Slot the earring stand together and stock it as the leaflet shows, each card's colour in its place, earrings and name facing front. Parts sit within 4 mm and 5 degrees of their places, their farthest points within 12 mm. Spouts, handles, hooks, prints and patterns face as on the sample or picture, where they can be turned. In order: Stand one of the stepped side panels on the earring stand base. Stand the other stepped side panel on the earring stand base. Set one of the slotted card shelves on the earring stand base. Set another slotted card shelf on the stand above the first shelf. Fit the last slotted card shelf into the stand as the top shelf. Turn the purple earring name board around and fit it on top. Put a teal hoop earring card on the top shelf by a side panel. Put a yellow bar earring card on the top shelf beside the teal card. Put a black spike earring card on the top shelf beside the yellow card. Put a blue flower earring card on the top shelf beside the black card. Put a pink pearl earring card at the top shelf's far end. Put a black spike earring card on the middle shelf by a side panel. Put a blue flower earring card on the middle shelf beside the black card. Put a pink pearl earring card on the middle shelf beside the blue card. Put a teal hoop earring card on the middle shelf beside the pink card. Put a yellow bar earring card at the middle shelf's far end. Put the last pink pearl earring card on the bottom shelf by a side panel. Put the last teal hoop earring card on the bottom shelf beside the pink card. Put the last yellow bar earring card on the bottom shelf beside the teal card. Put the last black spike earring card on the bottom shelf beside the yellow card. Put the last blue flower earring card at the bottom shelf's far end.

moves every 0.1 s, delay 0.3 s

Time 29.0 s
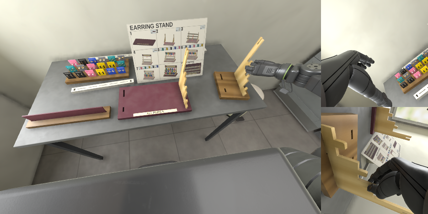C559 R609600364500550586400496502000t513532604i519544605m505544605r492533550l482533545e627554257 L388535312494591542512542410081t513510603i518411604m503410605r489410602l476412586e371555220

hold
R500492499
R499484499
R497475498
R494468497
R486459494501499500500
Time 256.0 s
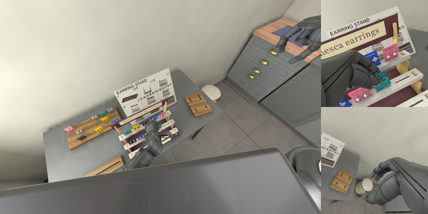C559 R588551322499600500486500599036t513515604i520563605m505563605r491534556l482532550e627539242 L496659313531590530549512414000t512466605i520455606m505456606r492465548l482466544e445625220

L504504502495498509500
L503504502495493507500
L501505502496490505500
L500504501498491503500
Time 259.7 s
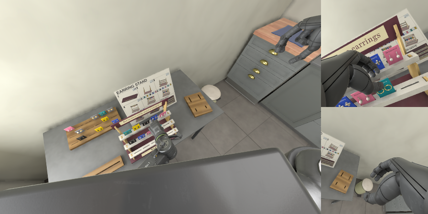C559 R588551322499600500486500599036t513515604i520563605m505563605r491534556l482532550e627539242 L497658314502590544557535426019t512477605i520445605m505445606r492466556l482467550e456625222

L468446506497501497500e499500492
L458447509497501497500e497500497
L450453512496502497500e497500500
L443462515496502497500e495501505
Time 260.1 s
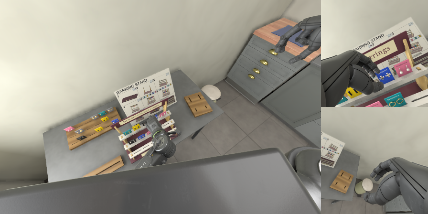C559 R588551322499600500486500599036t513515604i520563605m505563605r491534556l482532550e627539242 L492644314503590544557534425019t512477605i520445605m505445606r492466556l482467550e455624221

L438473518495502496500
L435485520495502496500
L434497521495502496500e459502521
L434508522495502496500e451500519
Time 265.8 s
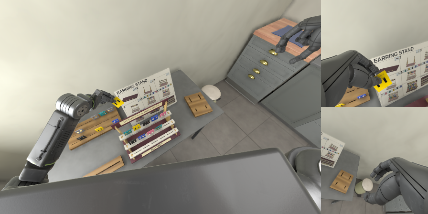C559 R588551322500600500486500599036t513515604i520563605m505563605r491534556l482532550e628539241 L445619331558579520549486414000t512466605i519455605m505457606r491465548l482465544e398607238

L571499486507498501500
L570507486505498506500
L569514487503498510500
L565524487501498514500
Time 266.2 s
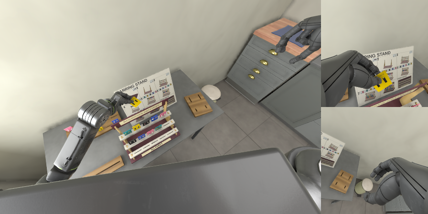C559 R588551322500600500486500599036t513515604i520563605m505563605r491534556l482532550e627539241 L468615327563572529549492413000t512466605i519455605m505457606r492465548l482465544e411616238

L561532488499498517500e563511497
L553542489498498517500e557508492
L545550490497498516500e555505484
L535557492497498514500e541502484
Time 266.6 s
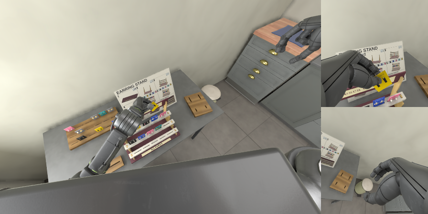C559 R588551322500600500486500599036t513515604i520563605m505563605r491534556l482532550e627539242 L490621324554578533552500414000t512466605i519455605m505457606r492465548l482465543e430623240

L527560493497499511500e529500488
L517557495498499508500e515500493
L510551496
L504539497499500502500
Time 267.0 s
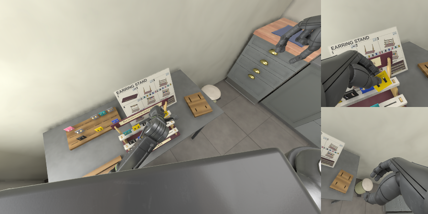C559 R588551322500600500486500599036t513515604i520563605m505563605r491534556l482532550e627539242 L504639321538587531553507416000t512466605i519455605m505457606r492465548l482465543e448625236

L501528498e497500504
L500517498e495500506
L499508499
L499503499500500500500
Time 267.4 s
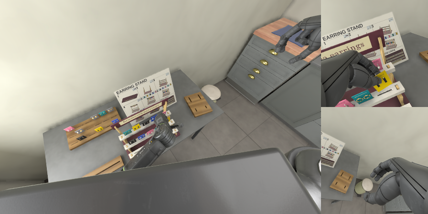C559 R588551322500600500486500599036t513515604i520563605m505563605r491534556l482532550e627539242 L508655320533590530553508416000t512466605i519455605m505457606r492465548l482465543e452625234

hold
hold
L499499499
L499500498502502502500
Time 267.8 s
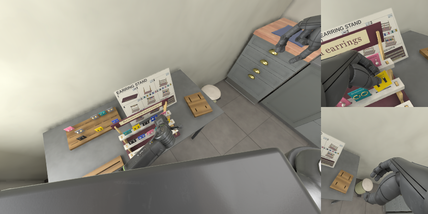C559 R588551322499600500486500599036t513515604i520563605m505563605r491534556l482532550e627539242 L508658320533590529553508416000t512466605i519455605m505457606r492465548l482465543e450625235

L499502497505506505500
L499504496506508507500
L498505498505506506500
L497506499503503503500
L498506501500501503500
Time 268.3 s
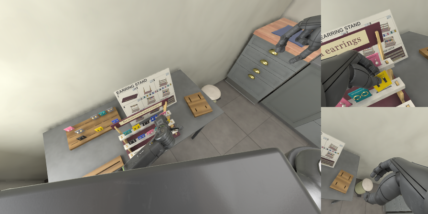C559 R588551322499600500486500599036t513515604i520563605m505563605r491534556l482532550e627539242 L508658320531590531550513414000t512466605i519455605m505457606r492465548l482465543e449625235

L500505501497501506500
L503504502495500508500
L503505502494495507500e515497514
L502505502493490504500e516497517
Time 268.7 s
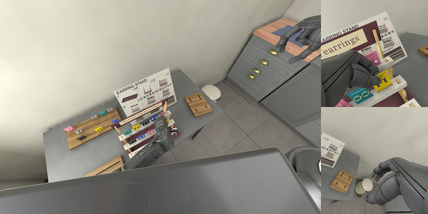C559 R588551322499600500486500599036t513515604i520563605m505563605r491534556l482532550e627539242 L508661320527591532546517413000t512466605i519455605m505457606r492465548l482465543e448625235

L500505502494488502500e514497516
L500503501496491500500
hold
hold
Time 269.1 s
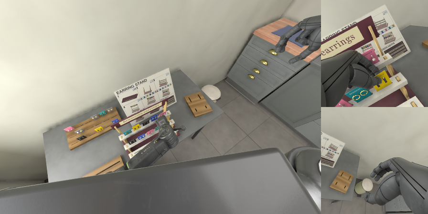C559 R588551322499600500486500599036t513515604i520563605m505563605r491534556l482532550e627539242 L508663321519594527550515415000t512466605i519455605m505457606r492465548l482465543e452625239

L499499499
hold
hold
Lt500493497i500502499
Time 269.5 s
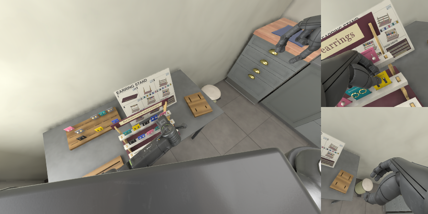C559 R588551322499600500486500599036t513515604i520563605m505563605r491534556l482532550e627539242 L508663321518595526555512417000t512466605i519455605m505456606r492465548l482465543e454624241

Lt500497499i500501500m500502499
Lt500501500i500499500m500499500
Lt500501500
Lt500502500i500498500m500498500
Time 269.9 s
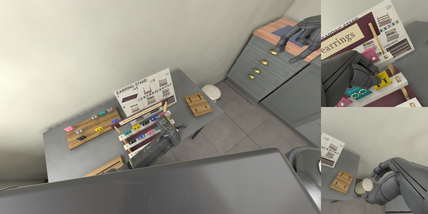C559 R588551322499600500486500599036t513515604i520563605m505563605r491534556l482532550e627539242 L508663321518595526555512417000t512466605i520455605m505456606r492465548l482465543e454624242

Lt500502500i500497500m500498500
Lt500504500i500495500m500495500
Lt500508500i500491500m500491500r500500502l500502502
Li500493500m500492499r500501505l501502503
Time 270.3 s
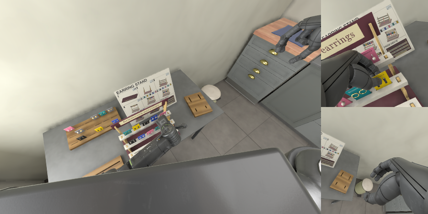C559 R588551322499600500486500599036t513515604i520563605m505563605r491534556l482532550e627539242 L508663321518595526555512417002t512468605i520453606m505454606r492465548l482465543e454624242

Li500496500l500501504
Lr500500503l500500503
Lr500500502l500500502
Lr500500502
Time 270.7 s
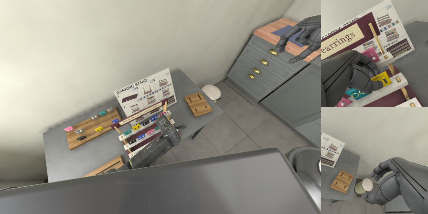C559 R588551322499600500486500599036t513515604i520563605m505563605r491534556l482532550e627539242 L508663321518595526555512417018t512475605i520445605m505446605r492466551l482467546e454624242

L499499499500500501500l501500501
L499499499501499502500r500500501l501500501e499499506
L500499498504497503500l500500501e498498510
L500500498506496505500r500501501l500500501
L500500498508495506500
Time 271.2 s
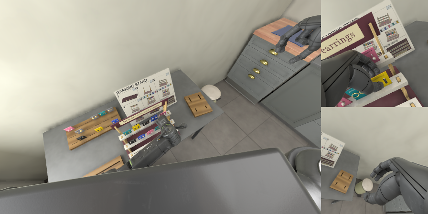C559 R588551322499600500486500599036t513515604i520563605m505563605r491534556l482532550e627539242 L508663321517595526555512417019t512476605i520445605m505445605r492466554l482467549e454624242

L501500498508495506500e513499497
L501497497507496506500
L500493497506497505500e512500491
L500488498506499505500e510500490
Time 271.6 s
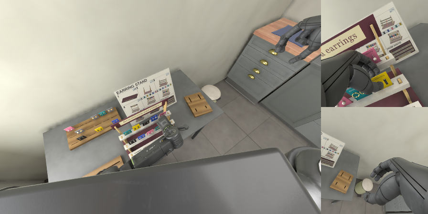C559 R588551322499600500486500599036t513515604i520563605m505563605r491534556l482532550e627539242 L508663321510594533558521421019t512476605i520445605m505445605r492466556l482467550e454624244

L500487498506499505500e510500489
L500485497506500505500e509500490
L499484496505500505500e507500488
L490484488502501504500e500502480
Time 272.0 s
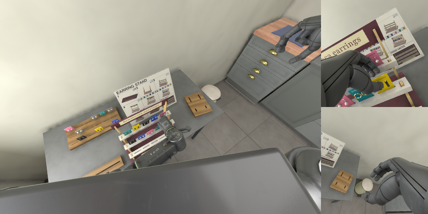C559 R588551322499600500486500599036t513515604i520563605m505563605r491534556l482532550e627539242 L508661321504592540558530425019t512476605i520445605m505445605r492467556l482467550e458624241

L480483478499501503500e492503469
L468483467496501502500e484504455
L458484460495501502500e483500442
L450486457494501502500e484495432
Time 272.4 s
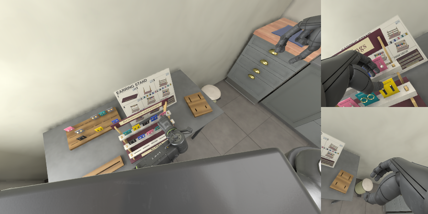C559 R588551322499600500486500599036t513515604i520563605m505563605r491534556l482532550e627539242 L507656319499590543556536426019t512476605i520445605m505445605r492467556l482467550e460624237

L444488457494502502500e487488427
L440491460494501502500e484484431
L437493464494501503500e474484443
L435495468494501503500e462485458
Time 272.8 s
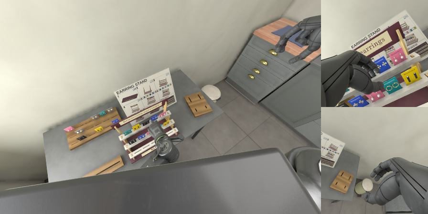C559 R588551322499600500486500599036t513515604i520563605m505563605r491534556l482532550e627539242 L496651308499592539555533423019t512476605i520445605m505445605r492467556l482467550e454625220

L433497473494501503500e458484465
L431499478494501503500e461482469
L430501483494501503500e460482475
L430503487493501503500e454482484
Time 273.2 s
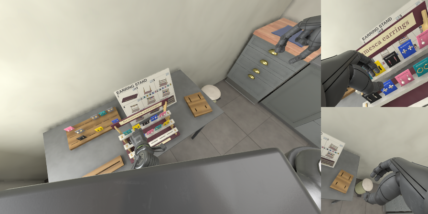C559 R588551322499600500486500599036t513515604i520563605m505563605r491534556l482532550e627539242 L474649295497595531552528419019t512476605i520445605m505445605r492467556l482467550e446620201

L430504492493501503500e449482493
L429506497493500503500e447482500
L429508502493500503500
L429509506493500503500
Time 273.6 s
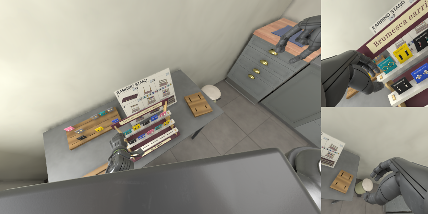C559 R588551322499600500486500599036t513515604i520563605m505563605r491534556l482532550e627540242 L451649289495597524550523417019t512476605i520445605m505445605r492467556l482467550e432614192

L430510509493500504500
L430511512493500504500e456482517
L431511515493499504500e459482520
L432512517493499504500e463484524
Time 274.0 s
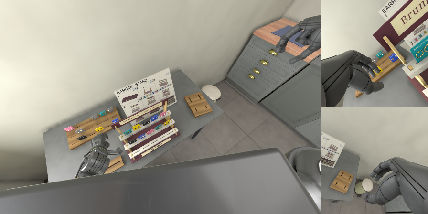C559 R588551322499600500486500599036t513515604i520563605m505563605r491534556l482532550e627539242 L428652290492598516549518415019t512476605i520445605m505445605r492467556l482467550e415608192

L433513519493499504500e468486526
L433514521493499504500e472489528
L434515523494499504500e476491531
L435516525494498504500e480494534
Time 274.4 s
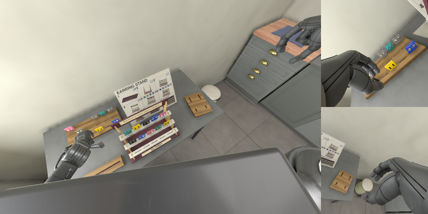C559 R588551322499600500486499599036t513515604i520563605m505563605r491534556l482532550e628539242 L406657295488599508549513414019t512476605i520445605m505445605r492467556l482467550e401602199

L436517526494498505500
L437517527494498505500
L438518527493499505500
L440519528493499505500
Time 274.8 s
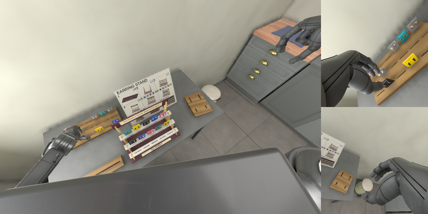C559 R588551322499600500486500599036t513515604i520563605m505563605r491534556l482532550e628539242 L384662302484599500549508413019t512476605i520445605m505445605r492467556l482467550e393599209

L443520528493499505500
L450520525494499505500
L457519522495499504500
L469517516496499504500
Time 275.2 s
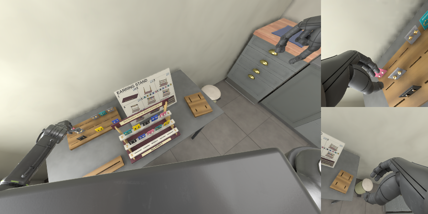C559 R588551322500600500486500599036t513515604i520563605m505563605r491534556l482532550e628539241 L364669311479597492550504414019t512476605i520445605m505445605r492467556l482467550e390599222

L479515511496499503500
L490511506
L496506503
hold
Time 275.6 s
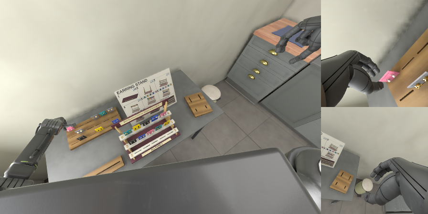C559 R588551322500600500486500599036t513515604i520563605m505563605r491534556l482532550e628539241 L350675318475596486552501414019t512476605i520445605m505445605r492467556l482467550e391601237

hold
hold
hold
hold
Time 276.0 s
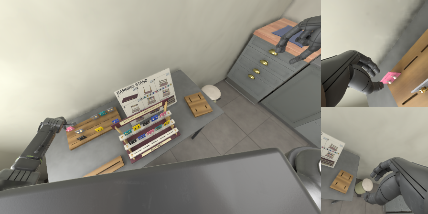C559 R588551322500600500486500599036t513515604i520563605m505563605r491534556l482532550e628539241 L348677319474595484552500415019t512476605i520445605m505445605r492467556l482467550e393602242

hold
L501499499
hold
hold
L500500499
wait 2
L501506499t500497500i500502500m501501500
L501512499500501500500t500494500i500505500m501505500
L501516500t500494500i500505500
L501516500t500494500i500506500m500505500
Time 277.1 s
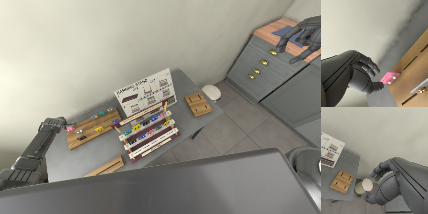C559 R588551322500600500486500599036t513515604i520563605m505563605r491534556l482532550e628539241 L348677319474595484552500415019t512476605i520445605m505445605r492467556l482467550e393602242

L500511500t500494500i500506500m500505500
Lt500494500i500506500m500505500
Lt500495500i500506500m500505500
Lm500505500
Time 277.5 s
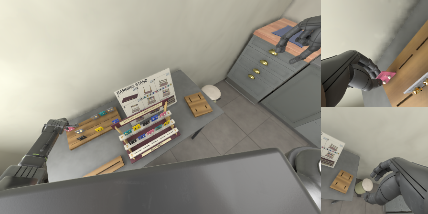C559 R588551322500600500486500599036t513515604i520563605m505563605r491534556l482532550e628539241 L348682319474595484551500414006t512469605i520451606m506450605r492467556l482467550e395604245

Lt501495498i499503498m499501499
Lt501489496i499504498m499502498r500500498l500500498
L500500499l501500498
L500499499i499506498m500504498r500500497l501500498
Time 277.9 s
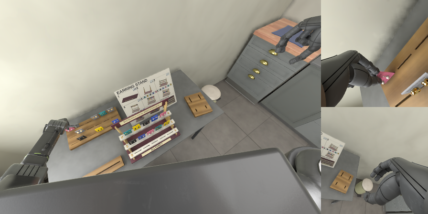C559 R588551322500600500486500599036t513515604i520563605m505563605r491534556l482532550e628539241 L348683320473595484551500414000t512467606i520455606m506455606r492467556l482467550e396604246

L501493499l501500498
L501485499
L503475498501500501500r500500498l500500498
L508468497
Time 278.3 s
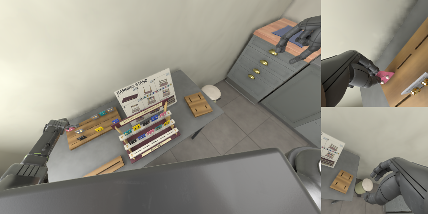C559 R588551322500600500486500599036t513515604i520563605m505563605r491534556l482532550e628539241 L348683319473595484551500414000t512465605i520455606m505454605r492467553l483467548e396604246

L519460495502500501500
L532456492504500501500r500499498l500499499
L545457487505500501500e487489460
L554461481506499501500
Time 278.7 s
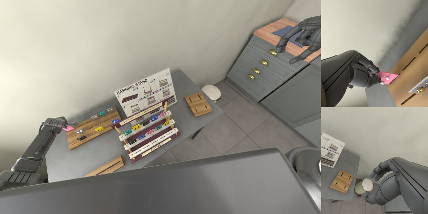C559 R588551322500600500486500599036t513515604i520563605m505563605r491534556l482532550e628539241 L350675319473595485551501414000t512465605i520456606m506454605r492467551l482467546e393603241

L559468476506499500500
L561474473507499500500r500499499l500499499
L562479470507500500500
L562483468507500500500
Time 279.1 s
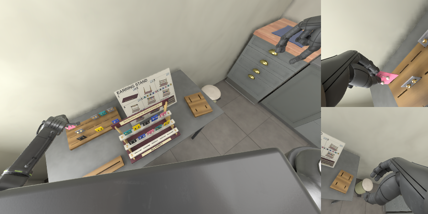C559 R588551322500600500486500599036t513515604i520563605m505563605r491534556l482532550e628539241 L364662315471595490551507415000t512465605i520456606m506454605r492466549l482466545e389599229

L562487466506500499500e513504467
L562490465506500499500e516506468
L563493464505501498500e519507469
L563495464505501498500e525511469
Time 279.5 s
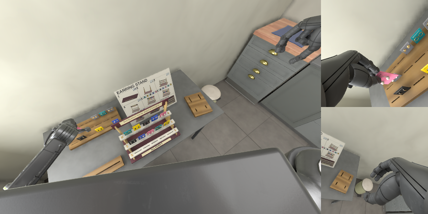C559 R588551322500600500486500599036t513515604i520563605m505563605r491534556l482532550e628539242 L384655306471596498551514415000t512465605i520456606m506454605r492465549l482465544e391599216

L563497464504501498500e540518464
L563499465504501497500e559523459
L564500467e575524456
L565502470502501497500e586519457
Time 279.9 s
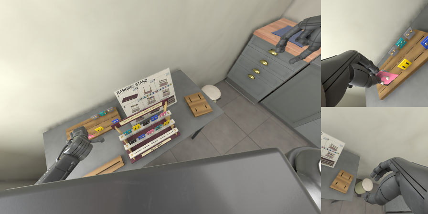C559 R588551322500600500486500599036t513515604i520563605m505563605r491534556l482532550e628539242 L404652295472596504551518416000t512465605i520456606m506454605r492465549l482465544e397602206

L566503473e590513463
L566505478499501498500e580507473
L567508484498501498500e566504486
L567511490497501498500e555505497
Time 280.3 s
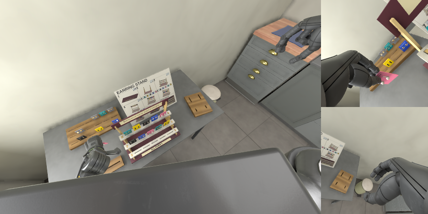C559 R588551323500600500486500599036t513515604i520563605m505563605r491534556l482532550e627539242 L426652285475597507550519416000t512465605i520456606m506454605r492465549l482465544e418609192

L565516497496501498500e548507507
L561521502495501498500e543509514
L550526506495501498500
L537528507
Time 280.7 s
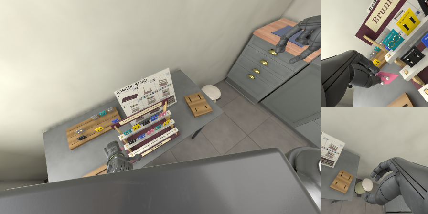C559 R588551323499600500486500599036t513515604i520563605m505563605r491534556l482532550e627539242 L447655279477597505550516415000t512465605i520456606m506454605r492465549l482465544e441611186

L522527505
L512523503499500499500
L504515501
hold
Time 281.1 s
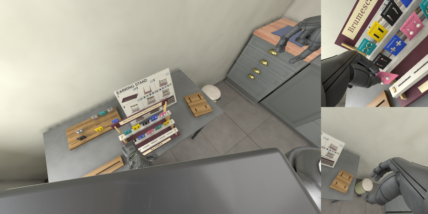C559 R588551322499600500486500599036t513515604i520563605m505563605r491534556l482532550e627539242 L463664281478597501550512414000t512465605i520456606m506454605r492465549l482465544e453614190

hold
hold
hold
hold
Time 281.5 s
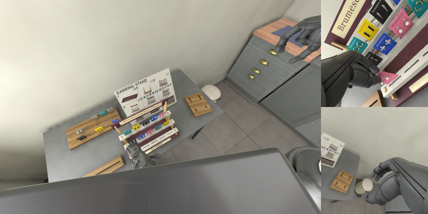C559 R588551322499600500486500599036t513515604i520563605m505563605r491534556l482532550e627539242 L466669281478598500550511414000t512465605i520456606m506454605r492465549l482465544e456615193

Lt502491497i498506498
L498500500
hold
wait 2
L499500500500499499500
